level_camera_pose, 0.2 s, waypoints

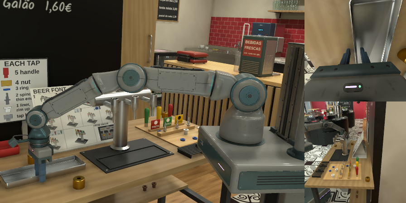R -371 563 1043, 1 100 -1, -62 1 78, 31. Base. Camera 581, 1 24 97, 100 -6 0
R407641511501600499438501578031 B500500500

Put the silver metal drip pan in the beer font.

R407641511500600499438501578031
